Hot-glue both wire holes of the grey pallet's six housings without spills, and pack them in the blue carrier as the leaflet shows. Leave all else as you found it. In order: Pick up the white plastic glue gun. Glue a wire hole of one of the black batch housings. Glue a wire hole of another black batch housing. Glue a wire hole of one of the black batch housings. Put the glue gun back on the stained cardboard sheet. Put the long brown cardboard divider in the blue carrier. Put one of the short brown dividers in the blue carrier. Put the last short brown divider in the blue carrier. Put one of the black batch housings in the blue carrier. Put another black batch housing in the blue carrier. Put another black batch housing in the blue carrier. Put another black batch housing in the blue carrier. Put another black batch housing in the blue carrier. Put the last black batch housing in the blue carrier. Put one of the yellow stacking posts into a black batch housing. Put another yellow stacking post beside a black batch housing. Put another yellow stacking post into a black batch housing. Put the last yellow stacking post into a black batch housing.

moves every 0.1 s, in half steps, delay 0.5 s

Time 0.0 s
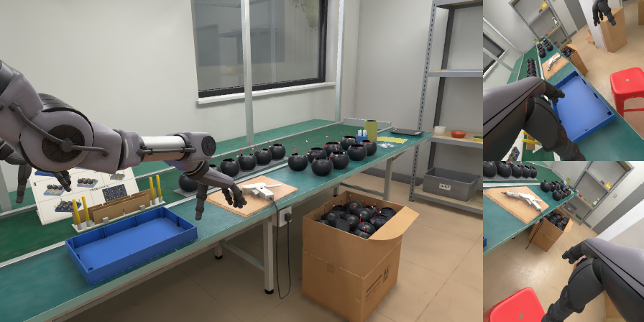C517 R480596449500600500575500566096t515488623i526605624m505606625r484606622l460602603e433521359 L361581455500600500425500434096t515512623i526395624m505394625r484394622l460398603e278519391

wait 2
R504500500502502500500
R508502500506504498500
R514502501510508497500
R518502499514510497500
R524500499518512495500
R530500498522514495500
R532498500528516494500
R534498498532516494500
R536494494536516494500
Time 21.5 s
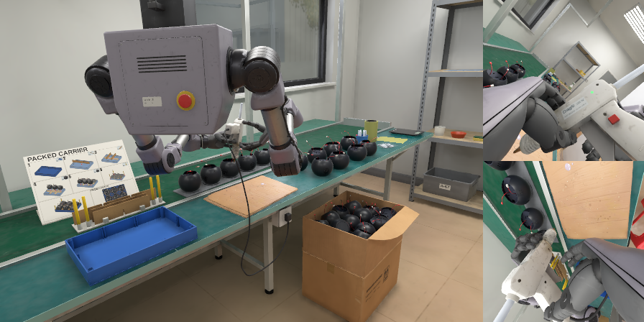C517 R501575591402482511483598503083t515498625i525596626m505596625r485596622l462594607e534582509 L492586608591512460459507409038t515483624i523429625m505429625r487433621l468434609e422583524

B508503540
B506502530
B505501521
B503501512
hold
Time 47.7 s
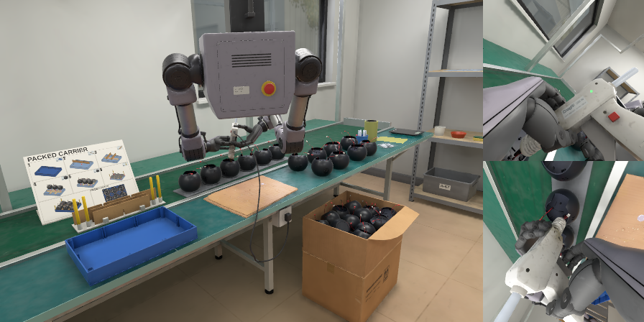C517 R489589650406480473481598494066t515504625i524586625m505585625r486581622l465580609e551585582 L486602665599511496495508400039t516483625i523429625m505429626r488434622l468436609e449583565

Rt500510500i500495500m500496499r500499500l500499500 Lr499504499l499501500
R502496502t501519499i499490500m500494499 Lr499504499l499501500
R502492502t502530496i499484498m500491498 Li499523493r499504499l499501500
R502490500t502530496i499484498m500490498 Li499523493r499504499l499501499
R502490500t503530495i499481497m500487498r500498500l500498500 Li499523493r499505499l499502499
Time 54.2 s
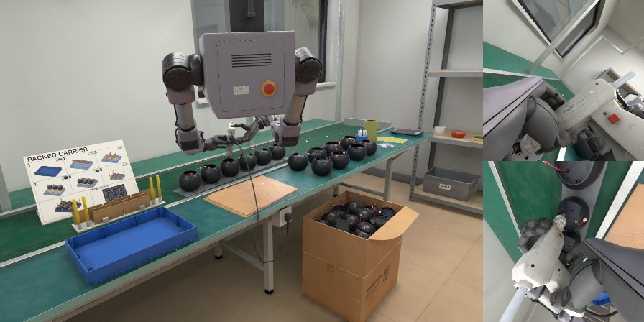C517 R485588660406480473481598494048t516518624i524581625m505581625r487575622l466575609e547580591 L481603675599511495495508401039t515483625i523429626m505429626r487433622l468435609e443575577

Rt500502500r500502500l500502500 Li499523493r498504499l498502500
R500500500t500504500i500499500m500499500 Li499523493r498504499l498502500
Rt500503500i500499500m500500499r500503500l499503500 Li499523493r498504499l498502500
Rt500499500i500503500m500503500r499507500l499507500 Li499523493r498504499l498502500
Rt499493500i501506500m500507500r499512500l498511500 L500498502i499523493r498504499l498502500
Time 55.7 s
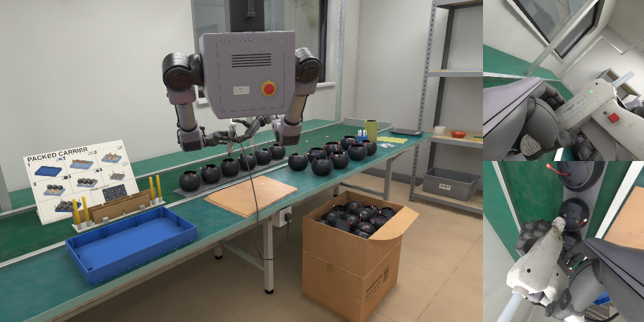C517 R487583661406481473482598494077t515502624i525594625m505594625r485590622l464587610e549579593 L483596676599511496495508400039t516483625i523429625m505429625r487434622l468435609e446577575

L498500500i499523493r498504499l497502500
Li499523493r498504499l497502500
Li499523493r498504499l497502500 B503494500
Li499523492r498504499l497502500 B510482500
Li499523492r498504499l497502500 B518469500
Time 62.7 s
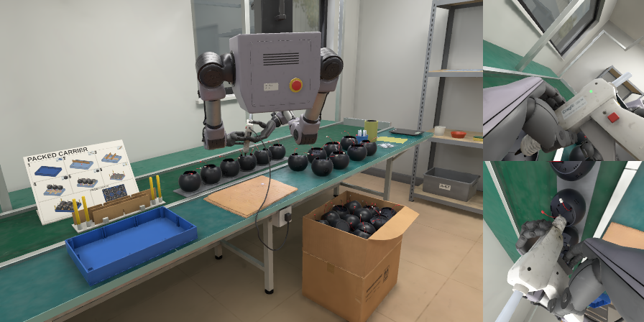C517 R510589677405481474481598494065t515508625i524588625m505588625r486583621l464583610e572583608 L507602692599511495494508400038t515483625i523429625m505429626r488434622l468436609e470579593

Li499522493r498505499l497502500
R500502500 Li499523492r498505498l497502500
Li499523492r498505498l497502500
Li499523492r498505498l497502500
R500500500 L500498498i499522493r498504499l497502500
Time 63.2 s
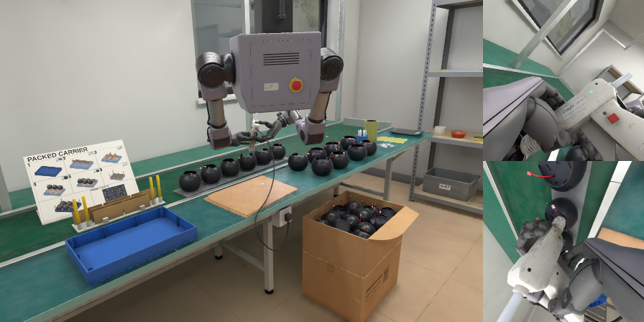C517 R517590678406481474481598494064t514508625i524588625m505588625r486583621l464583610e579583609 L514603693599511495494508400038t515483625i523429625m505429626r487433622l468435609e474579594

R500500498 L498498496i499522493r498504499l497502500
Li499523492r498504499l497502500
Lt507458485i499523492r498504499l497502500
R500500500 Li499523492r498504499l497502500
Li499523492r498504499l497502500
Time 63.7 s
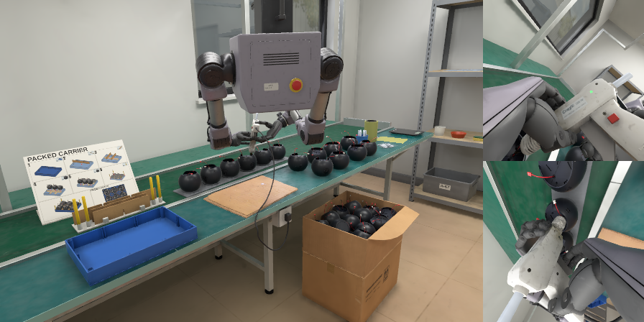C517 R517590678406481474481598494064t514508625i524588625m505588625r486583621l464583610e579583609 L514603693599511495494508400038t515483625i523429625m505429626r487433622l468435609e474579594

Li499523493r498504499l497502500
R500498500t503518498i499492500m500495499 Li499523493r498504499l497502500
R502494500t503529495i499486500m500492499 Li499523493r498504499l497502500
R502490500t503531494i499485499m500492499 Li499523492r498504499l497502500
R502492502t503531494i499483499m500489499r500499500l500499500 Li499523492r498504499l497502499
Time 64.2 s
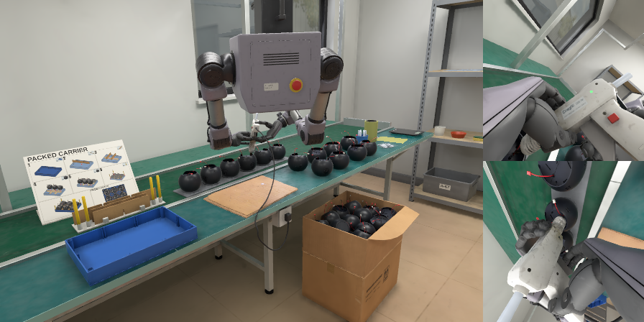C517 R517590678405481474481598494064t514508625i524588625m505588625r486583621l464583610e579583609 L514603693599511495494508400039t515483625i523429625m505429626r487433622l468435609e474579594

R502494502t504529494i499481498m500487499r500495500l501495500 Li499523492r498505499l497503499
R502496502t504528493i499481497m500487498r501493500l501494500 Li499523492r498505499l497502500
Ri499482497m500488498l501495500 Li499523492r498505499l497501500
Rt503528493 Li499523492r498505499l497501500
Li499523492r498505499l497502500
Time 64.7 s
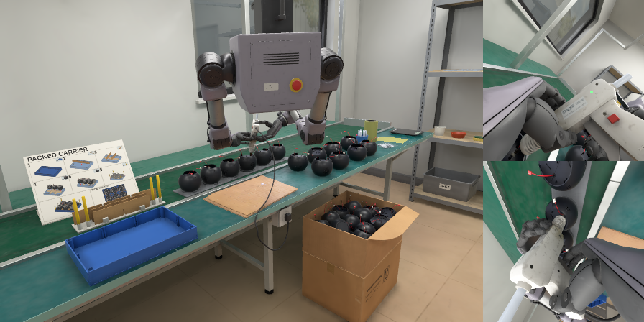C517 R517588677405481474481598494054t515516624i524585625m505585625r486583621l464583610e579583609 L514603693599511495494508400039t515483625i523429625m505429626r487433622l468435609e474579594

Li499523492r498505499l497501500
Rt502526493i499485498m500490498 Li499523492r498505498l497501500
R500504500t501512498i500493499m500496499 Li499523492r498505498l497501500
R498508500t500499500i500501500m500500501 Li499523492r498505499l497501500
R498508500m500501500r500501500l500501500 L500498500i499523493r498504499l497501500
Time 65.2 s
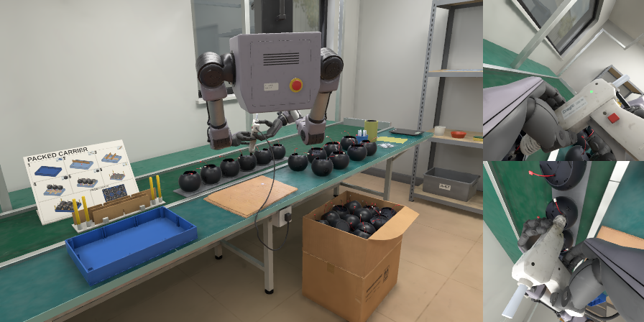C517 R517588677406480474481598494049t515518624i524581625m505581625r487576621l466576610e579583609 L514603693599511495494508400039t515483625i523429625m505429626r487433622l468435609e475579594

Lt507458485i499523493r498504499l497502500
Rt500504500i500499500m500499499r500502500l500502500 Li499523493r498505499l497501500
Rt500504500i500499500m500500499r500503500l499503500 Li499523492r498505499l497501500
Rt500500499i500502500m500503500r499507500l499507500 Li499523492r498505499l497501500
Rt500494500i501506500m500506500r499511500l499507500 Li499523492r498505499l497501500
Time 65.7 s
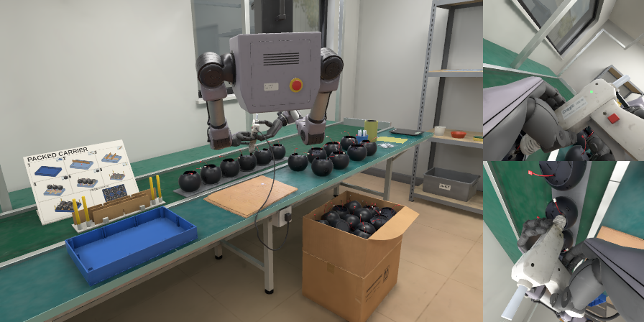C517 R517588677406480474481598494050t515516624i524582625m505582625r487576621l466576610e579583609 L514603693599511495494508400039t515483625i523429625m505429626r487433621l468434609e474579594

R500496502t500492500i501508500m500508500r499511500l498509499 L500494502i499523493r498505498
R498490502t500493500i501507500 L498486502i499523493r498505498
R496476500t500497500i500501500m500501500l499504499 L496470498i499523493r498504499
R492462494t500501500i500497500m500498500 L494456494i499523492r498504499
R486456497t500501500i500496500m500496500 L488452499i499523492r498504499
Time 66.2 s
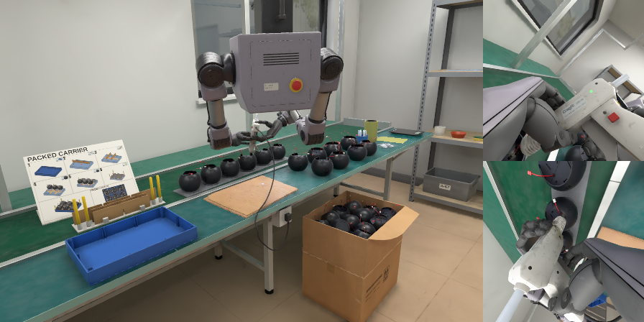C517 R517589677405481474481598494064t515509624i524588625m505588625r486580621l465581610e579583609 L514603693599511495494508400039t516483625i523429625m505429626r488434622l468435609e475579593

R477456509i500496500 L477454509i499523492r498504499
R471452518 L471452516i499523493r498504499
R471454518 L471454518i499523493r498504499
R481470511 L481470511t506458485i499523493r498504499
Li499523492r498504499
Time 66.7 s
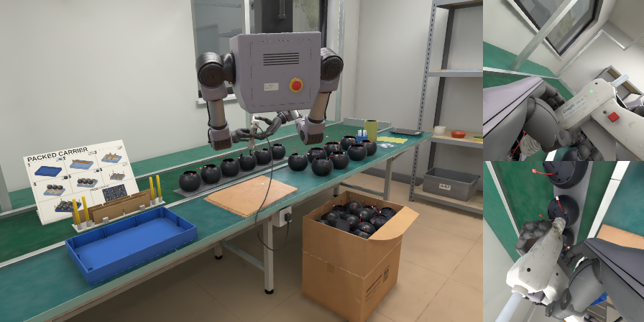C517 R516584677405481474482598494077t515502624i525594625m505594625r485591621l463590609e578583609 L513597692599511495494508400039t516483625i523429625m505429626r488434622l468435609e476581591

L500498500i499523492r498504499
Lt506458485i499523492r498504499
Li499523493r498504499
Li499523493r498504499
Li499522493r498504499
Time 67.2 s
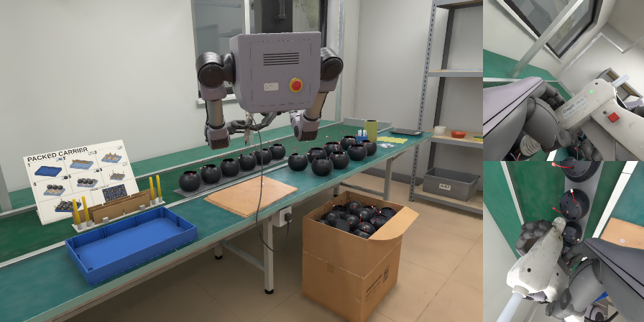C517 R510573680405481474482598494073t515503624i524590625m505591625r485591621l463591609e572580614 L507586695599511495494508400039t516483625i523429625m505429626r487434622l468435609e472579593

Li499523492r498504499 B501499500
Li499523492r498505499 B505491500
Li499523493r498505499 B512479500
Li499522493r498505499 B520466499
Li499522493r498505498 B525458499
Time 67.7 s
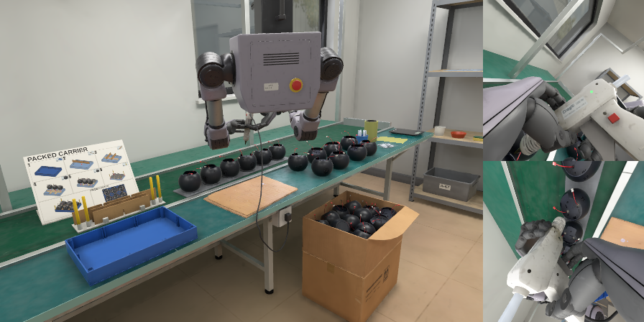C517 R510573680405481474481598494073t515503624i524590625m505591625r485591621l463591609e572580614 L507586695599511495494508401039t515483625i523429625m505429626r487433622l468435609e472579593

Li499522493r498505498l499501500 B527454499
Li499522493r498505499l499501500 B525457500
Li499522493r498504499l499501500 B521464500
Li499522493r498504499l499501500 B514477500
Li499523493r498505499l499501500 B506490500
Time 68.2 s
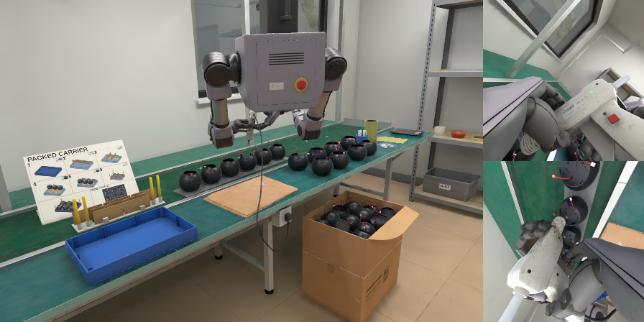C517 R517573686405480474481598494073t515503624i524590625m505591625r485591621l463591609e579580620 L513586701599511495494508400039t515483625i523429625m505429626r487433622l468434609e479579599

Lt507458485i499523493r498505499l499501500
Li499522493r498505499l499501500
Li499523493r498505498l499501500
Li499523493r498505498l499501500
Li499523493r498504499l499501500
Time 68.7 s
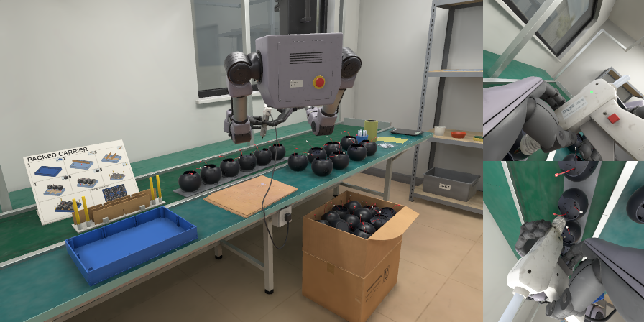C517 R536573703405481474482598494073t515503624i524590625m505591625r485591621l463591609e597580637 L533585718599511495494508401039t515483625i523429625m505429626r487433622l468434609e497579616

Li499523492r498504499l499501500
Li499523492r498504499l499501500
Li499523492r498504499l499501500
Li499523493r498504499
R500504502t500502500i500498500m500498500r500498500l501496501 L502502502i499523493r498504499
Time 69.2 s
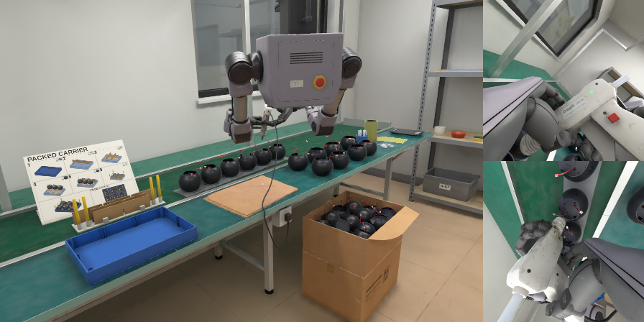C517 R535573703405481474481598494073t515503624i524590625m505591625r485591621l463591609e597580637 L532586718599511495494508401039t515483625i523429625m505429626r487434621l468435609e497579616

R506522504502504500500t500505500i499495500m500495500r501494500l502493501 L508522506i499523493r498504499
R513544511502506500500i499495500m500495500 L515542513i499523493r498504499
R517554513t500505500i499495500m500495500r501495500l501496500 L519552515i499523492r498504499
R517552513500502500500t500499500i500499500m500495500r500495500l501496500 L517550517i499523492r498504499
R512542507t500501500m500500499l500498500 L510542507i499523493r498504499
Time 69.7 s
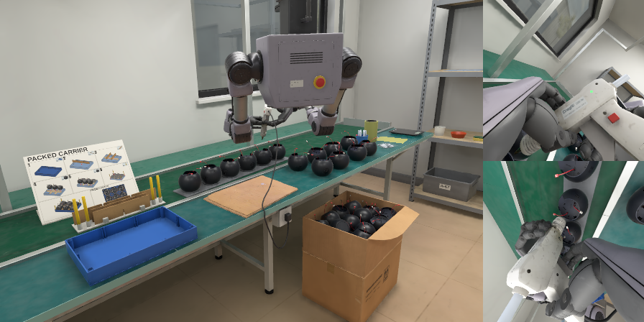C517 R535573703405481474481598494073t515503624i524590625m505591625r485591621l463591609e597580637 L532586718599511495494508401039t515483625i523429625m505429626r487433622l468435609e497579616

R508536497t500507500i500497500m500500499 L506536496i499522493r498504499
R507528488t500510500i500496500 L505528490i499523493r498504499
R507518488m500498500 L507518490i499523493r498504499
R504508494i500495500m500497500r500499500l500499500 L504508494i499523493r498504499
Ri500494500m500496500 Li499522493r498504499
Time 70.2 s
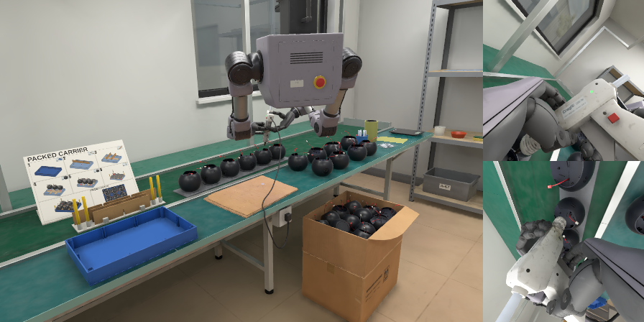C517 R538582705405481476481598496066t515505624i524586625m505586625r486584621l465582610e601581636 L536595720599511494493508401039t515483625i523429625m505429626r487433622l468435609e497576621

R498500500r500499500 Li499523493r498504499
Li499523493r498504499
Li499523493r498504499
Li499523493r498504499
Li499522493r498504499
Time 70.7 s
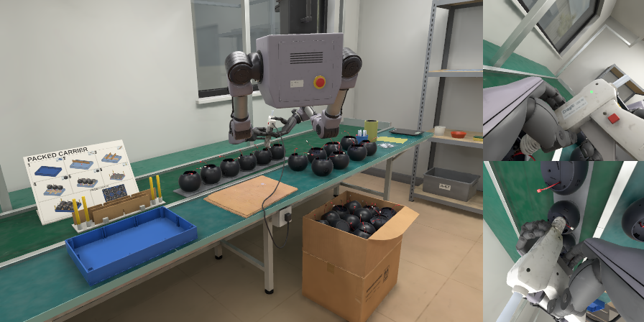C517 R541590703405481477481598496064t515507624i524586625m505586625r486581621l465581610e602582633 L538603719599511495494508401039t515483625i523429625m505429626r487433622l468434609e498576621

L502498502i499522493r498504499
Li499523493r498504499
Li499522493r498504499l499501500
Li499522493r498504499l499501500
R500500500 Li499522493r498504499
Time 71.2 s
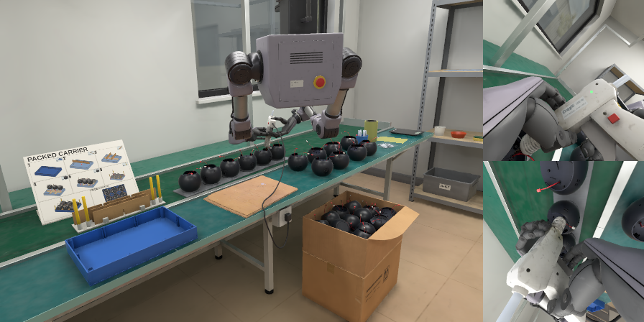C517 R540590703405481477481598496063t515507624i524585625m505585625r486580621l465580610e602582633 L538603719599511495494508401039t515483625i523429625m505429626r487433622l468434609e498576621

L500498500i499522493r498504499
R498500498 L498498498t508458485i499522493r498504499
Li499523493r498504499l499502500
Li499523493r498504499l499502500
R500500500 Li499523493r498504499l500502500
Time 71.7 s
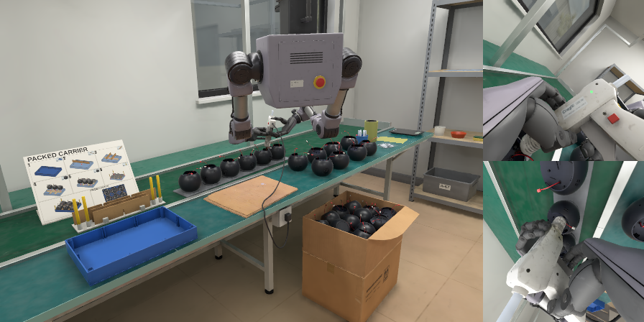C517 R540590703405481477481598496063t515507624i524585625m505585625r486580621l465580610e602582633 L538603719599511495494508401039t515483625i523429625m505429626r487433622l468434609e498576621

Li499523493r498504499l500502500
Li499522493r498504499l500502500
R500498500t501516499i499492500m500497500 Li499522493r498504499l500502500
R502494500t502527497i499487499m500494500 Li499522493r498504499l500502500
R502490500t502532495i499484498m500492499 Li499522493r498504499l500502500
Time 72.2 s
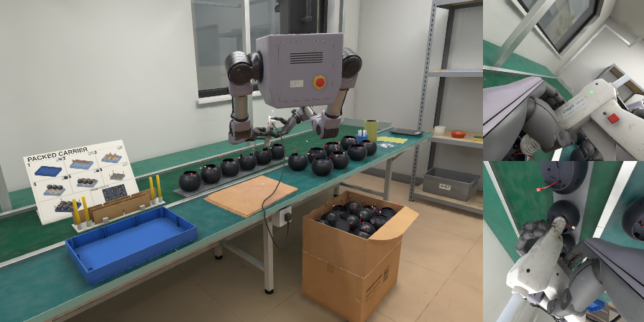C517 R540590703405481477481598496063t515506624i524585625m505585625r486580621l465580610e602582633 L538603718599511495494508401039t515483625i523429625m505429626r487433622l468435609e498576620

R502490500t502531495i499482498m500490499r500499500 Li499522493r498504499l500502500
R502494500t502529494i498480497m500488498r500496500l501496500 Li499522493r498504499l500502500
R502496500t502528493i498480497m500488498r501493500l501493500 Li499522493r498505499l500502499
Rt502528493 Li499522493r498504499l500502499
Li499522493r498504499l500502500
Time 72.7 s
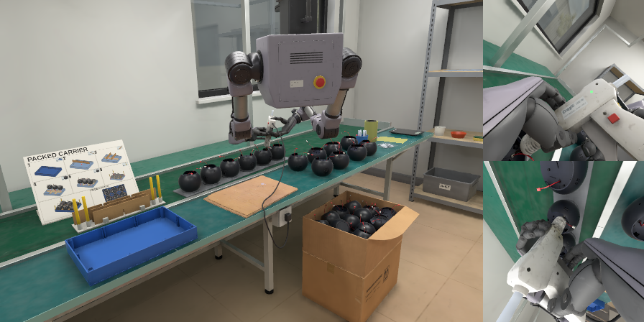C517 R540590703405481477481598496061t515508624i524584625m505584625r486580621l465580610e602583633 L538603718599511495494508401039t515483625i523429625m505429626r487433622l468435609e498576620

Li499522493r498504499l499501500
Li499522493r498504499l499502500
Li499522493r498504499l500502500
R498502500t501514498i499490499m500494499 Li499522493r498504499l499502500
R498506500t500499500i500499500m500499500 Li499522493r498504499l500502500
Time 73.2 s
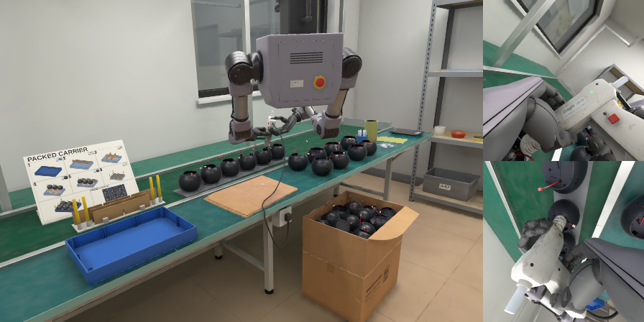C517 R541588703405481477481598495049t515516624i523580625m505580625r487574621l466574610e603582633 L538603719599511495494509401039t515483625i523429625m505429626r487433622l468435609e498577620

R498508500i500501500m500501500r500501500l500501500 Li499522493r498504499l500503500
Rt500501500i500501500m500501500 Li499522493r498504499l500502500
Ri500499500m500500499r500502500l500502500 Li499522493r498504499l499501500
R500500500t499504500i500499500m500499500r500502500l500502500 Li499522493r498504499l499500500
Rt499501500i500502500m500502500r500505500l499505500 Li499522493r498504499l499501500
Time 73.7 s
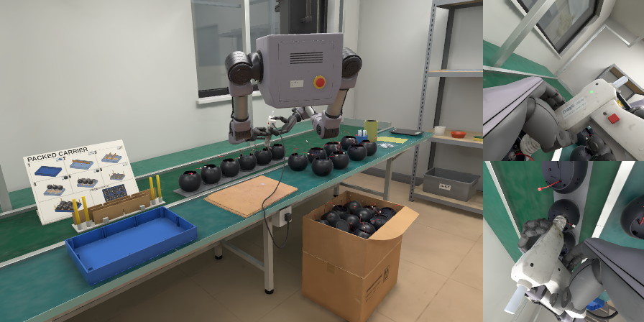C517 R541588703405481477481598495049t515516624i523580625m505580625r487573621l466573610e602582633 L538603719599511495494508401039t515483625i523429625m505429626r487433622l468435609e498577620

Rt499497500i501505500m500506500r499512500l498512500 Li499522493r498504499l499501499
R498500504t499493500i501508500m500510500r499515500l498511500 L498498506i499522493r498504499
R493502510t499498500i500503500m500504500r499506500l498508499 L495498512i499523493r498504499l499502500
R482502505t500507500i500496500m500497500r500497500l501496500 L484496505t506458485i499523493r498504499l499501500
R467500488t500513500i499492500m500493500l501495500 L469496488i499523493r498504499l499501500
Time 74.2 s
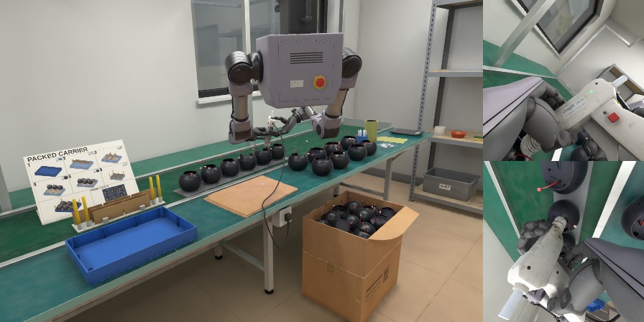C517 R540589703405481477481598496061t516509625i524585625m505584625r487574621l466575610e602583633 L538603718599511495494508401039t516483625i523429625m505429626r487434622l468435609e498577620

R460502473 L460500473i499523493r498504499l499502500
R456504469 L456500469i499522493r498504499l499502500
R465504482 L465500482i499522493r498505499l499502500
R480504499 L480500499i499522493r498505499l500502500
R494504508 L494500508i499522493r498505499l500503500
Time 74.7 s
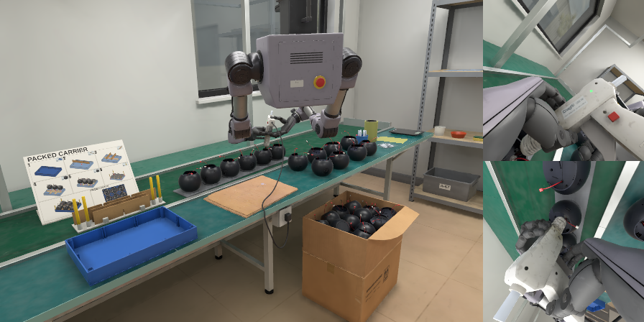C517 R539589704405481477481598496074t515504625i525592625m505593625r486588622l463588609e600582633 L537602720599511495494508401039t516483625i523429625m505429626r488434622l468435609e496576621

Li499522493r498505498l500503499
Li499522493r498505498l499502499
Rt502509499 Li499522493r498505499l499502500
Li499522493r498504499l499502500
Rt502514499i500495500m500497499 Lt508458485i499522493r498504499l499502500
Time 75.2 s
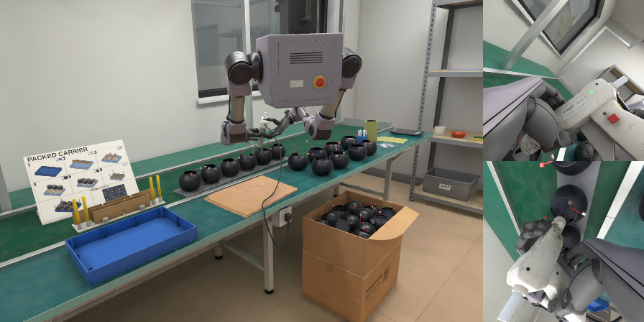C517 R529590699405481477481598496065t514507625i524587625m505588625r486583622l464583609e592583629 L527603714599512495494508401039t515483625i523429625m505429626r487433622l468435609e491579616

R502496500t503524498i499489500m500495499 Li499522493r498505499l499503499
R502492500t503533495i499485499m500492499 Li499522493r498505499l499503500
R502492500i499485499 Li499522493r498505499l499502500
R502492502t503531494i499482498m500489499r500497500l501497500 Li499522493r498505499l499502500
R502496502t503529493i499481497m500488498r501494500l501494500 Li499522493r498505498l499503499
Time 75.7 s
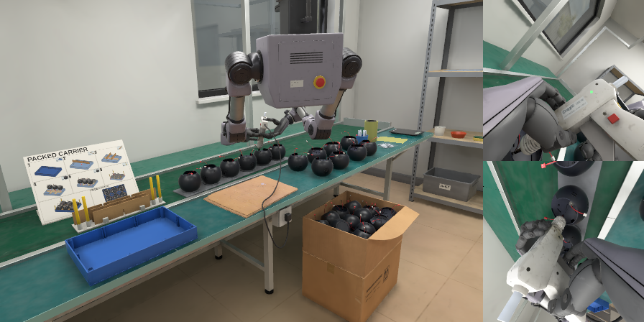C517 R529590699405481477481598496065t514507624i524587625m505587625r486583622l464583609e592583629 L526603715599511495494508401039t515483625i523429625m505429626r487433622l468435609e491578617

R504498502t503529493i499482497m500488498r501493500l501494500 Li499522493r498505498l499503499
Ri499482497r501494500l501495500 Li499522493r498505499l499502500
R502500500r500497500 Li499522493r498504499l499502500
Rt503529492l500499500 Li499522493r498504499l499502500
Li499522493r498505499l499502500
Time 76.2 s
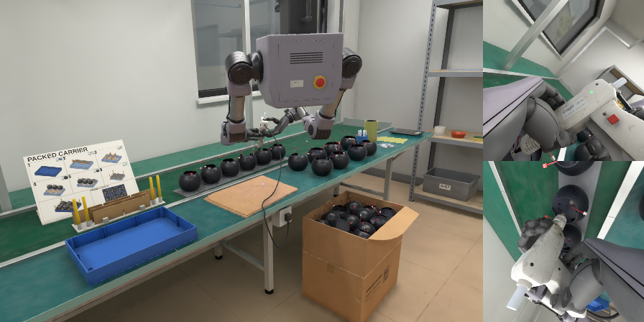C517 R529588699405481477481598496051t514517624i524582625m505583625r486583622l465582609e592583629 L527603715599511495494508401039t515483625i523429625m505429626r487433622l468434609e491578617

R502502502t502519496i499489499m500493499 Li499522493r498505499l499502500
R500506502t500504500i500497500m500498500 Li499522493r498505499l499502500
R500510502t500499500i500501500m500501500 Li499522493r498505499l499503499
Rr500501500l500501500 Li499522493r498505499l499503499
R500502500t500504500i500499500m500500499r500502500l500502500 Li499522493r498505499l499502500
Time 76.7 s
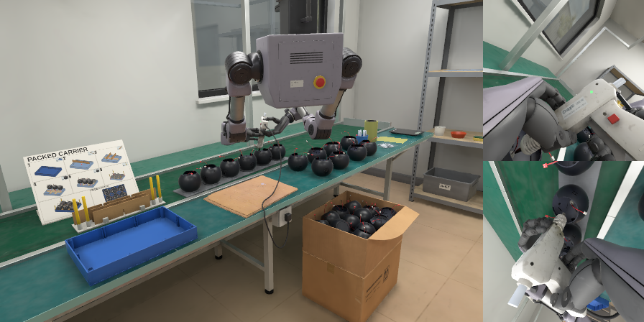C517 R529588699405480477481598495049t514517624i524581625m505581625r487575622l466575609e592583629 L527603715599511495494508401039t515483625i523429625m505429626r487433622l468435609e491578617

Rt500505500i500499500m500499500r500502500 Li499522493r498505499l499501500
Rt500504500i500501500m500501500r500504500l499504500 Li499522493r498505499l499501500
Rt500498500i500504500m500505500r499510500l498510500 Li499522493r498505498l499502500
R500498500t500495500i501508500m500509500r499513500l498512499 L500496500i499522493r498505498l499502500
R502492500t500494500i501507500m500509500r499510500 L502490500i499522493r498504499l499502500
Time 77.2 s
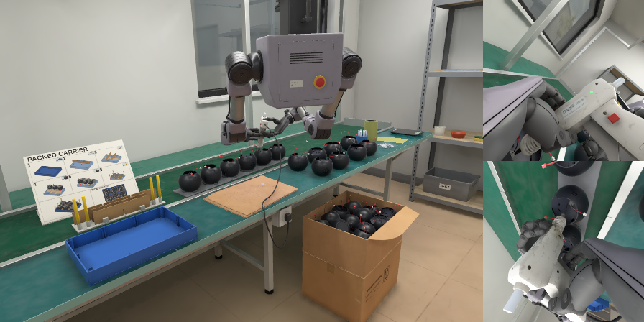C517 R529589700405480477481598495060t514509624i524584625m505584625r487575622l466575609e592583629 L527603715599511495494508401039t516483625i523429625m505429626r487434622l468435609e491578617

R504484498i500503500m500504500 L504478500i499523493r498504499l499502500
R506468494t500498500i500498500m500498500 L508462497i499523493r498504499l499501500
R503450490t500501500i500496500m500496500l500501500 L503448490i499523493r498504499l499501500
R489432489m500496500 L489430487i499523493r498504499l499501500
R479430491 L481428489t506458485i499523493r498504499l499501500
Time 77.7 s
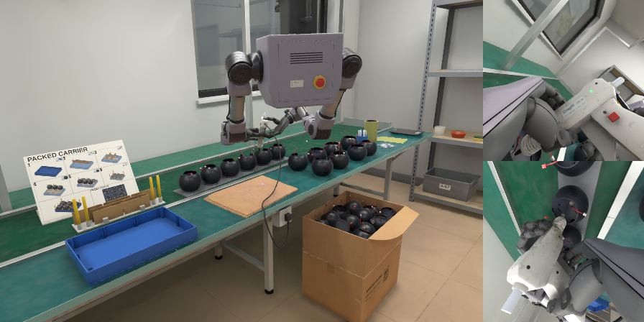C517 R529589700405481477481598496070t515506625i524591625m505591625r486586622l464587609e592583629 L527603715599511495494508401039t516483625i523429625m505429626r488434622l468436609e491579617

R486460495t500502500 L486458495i499523493r498504499l499501500
L498488500i499523493r498504499l499501500
R502500500t500502500 Li499523493r498504499l499501500
Rt500502500 Lt506458485i499523493r498504499l499501500
Li499523493r498504499l499501500
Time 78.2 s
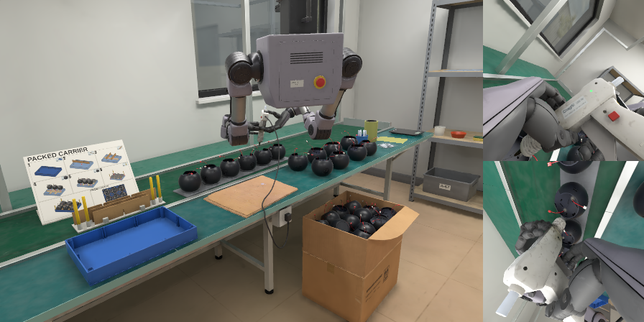C517 R530578697405481477481598496075t515502624i525591625m505592625r485591622l463591608e591582629 L527591713599511495494508400039t517483625i523429625m505429626r488434622l468436609e493582612

Li499523493r498504499l499501500 B501500498
L500500500t506458485i499523493r498504499l499501500 B508502488
Li499523493r498504499l499501499 B519503471
Li499522493r498504499l499501499 B531505454
Li499522493r498504499l499502500 B538505443
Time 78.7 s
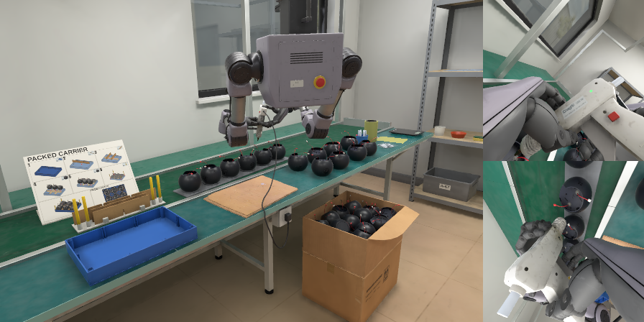C517 R528573697405481477481598496074t515502624i525591625m505591625r485591622l463590609e589582630 L525586712599511495494508401039t516483625i523429625m505429626r488434622l468436609e493582611

Li499522493r498504499l499501500 B540506440
Li499522493r498504499l499502500 B537505445
Rt500499500 Li499522493r498504499l499502500 B529504457
Li499522493r498504499l499502500 B518503473
Li499522493r498504499l499502500
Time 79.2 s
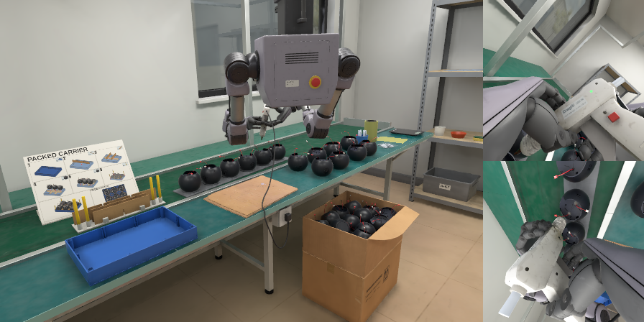C517 R535573705403481484481598497073t515503624i525591625m505591625r485591622l463590609e590582634 L534586721599511487486508401039t516483625i523429625m505429626r488434622l468435609e493582623

Li499522493r498504499l499502500
Li499522493r498504499l499502500
Lt506458485i499522493r498504499l499502499
Li499522493r498504499l499502499
R500500500 Li499522493r498504499l499502500
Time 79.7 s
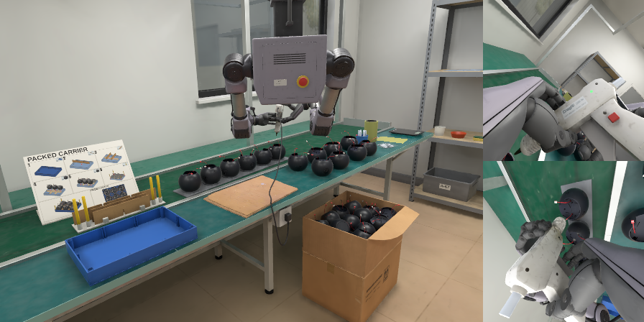C517 R554573724402481501481598501073t515503624i525591625m505591625r485591622l463590609e596582644 L555585740595511470469508405039t515483625i523429625m505429626r488434622l468435609e498582650

Li499522493r498504499l499501500
Li499522493r498504499l499502500
Li499522493r498504499l499502500
Li499522493r498504499l499502500
R500508498t500503500i500497500m500497500r500497500l501495501 L498508498i499522493r498504499l499502500
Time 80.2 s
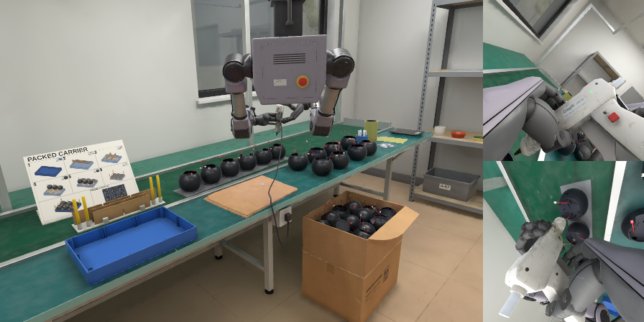C517 R554573724402481502481598501073t515503624i525591625m505591625r485591622l463590609e596582643 L556586739595511469468508405039t516483625i523429625m505429626r488434622l468436609e498582650

R501528490500496500500t500505500i500495500m500495500r500495500l502493501 L497528490i499522493r498504499l499502500
R499546484t500505500i500495500m500495500l501494500 L495546482i499522493r498504499l499502499
R495554480500498500500t500499500i500495500m500495500r500495500l501496500 L493554478i499522493r498504499l499502499
R493552484t500499500i500500501m500495500r500495500l501496500 L491552483i499523493r498504499l499502500
R490542493t500503500i500499500m500500499r500495500l500498500 L488542493i499523493r498504499l499501500
